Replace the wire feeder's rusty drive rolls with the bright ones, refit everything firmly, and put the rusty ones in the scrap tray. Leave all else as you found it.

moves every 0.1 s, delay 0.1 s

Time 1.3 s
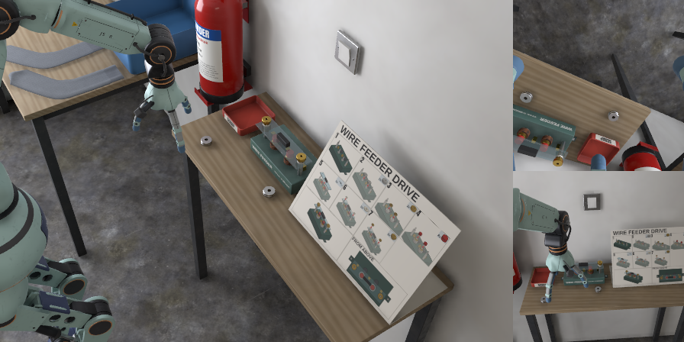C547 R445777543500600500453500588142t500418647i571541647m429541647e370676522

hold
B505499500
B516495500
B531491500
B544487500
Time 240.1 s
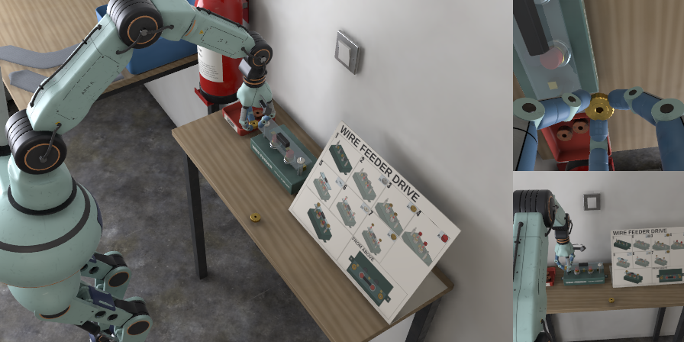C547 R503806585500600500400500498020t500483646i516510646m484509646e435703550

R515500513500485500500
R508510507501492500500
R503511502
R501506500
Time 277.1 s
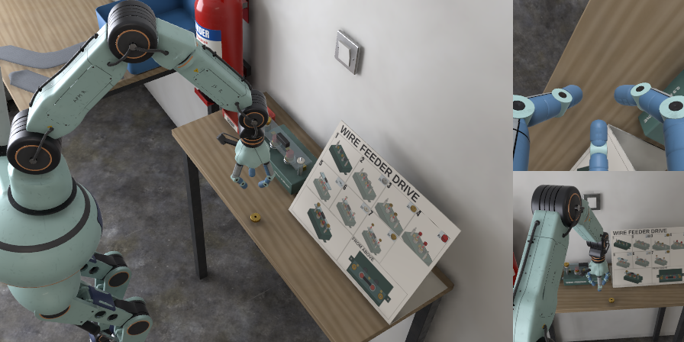C547 R499821530500600500563500577035t500474647i522513646m478513646e437696527

R503519471500447500500
R503522475499449499500
R502522484499462500500
R501519494500478500500
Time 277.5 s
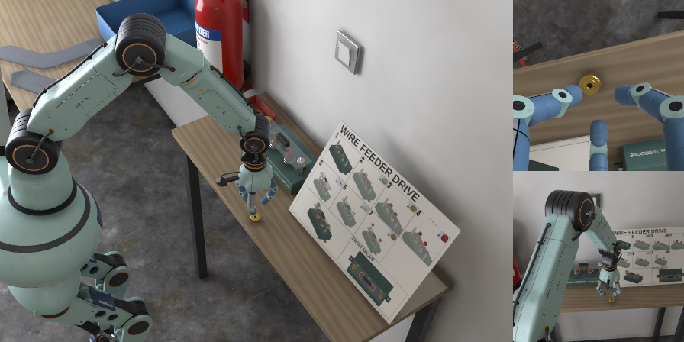C547 R500828520500600500503500600036t500474647i522513646m478513646e442701522

R500511499500491500500
hold
hold
R500506500
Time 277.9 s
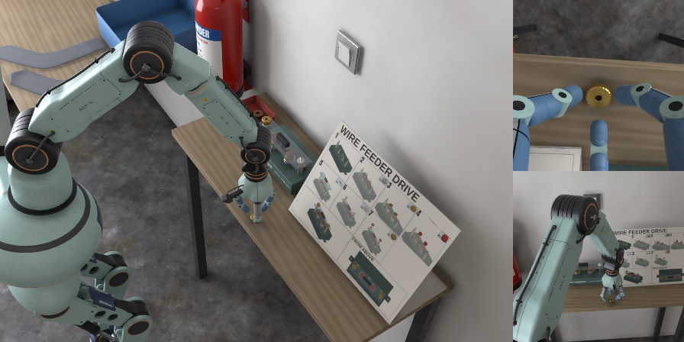C547 R500832520500600500490500600036t500474647i522513646m478513646e444703522

R500512500
R500512500500499500500
R500509500
R500505500
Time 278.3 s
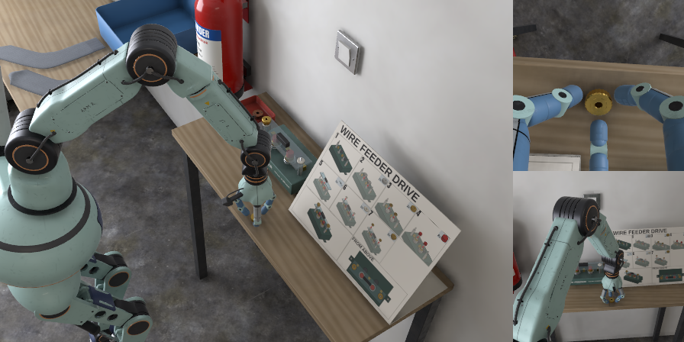C547 R500836520500600500490500599035t500474647i522513646m478513646e446706522

hold
hold
R500500500t500505500i496498500m503498500
hold
Rt500505500i496498500
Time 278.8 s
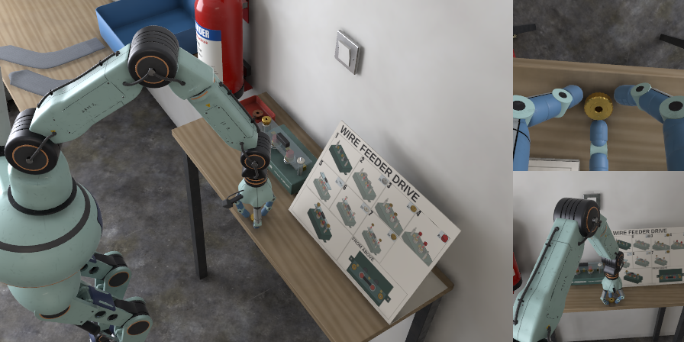C547 R500837520500600500490500599032t500477647i521512646m479512646e446706522

Rt500505500i496498500m503498500
Rt500505500i496498500m503498500
Rt500503500i496498500m503498501
Ri499499499m501500500
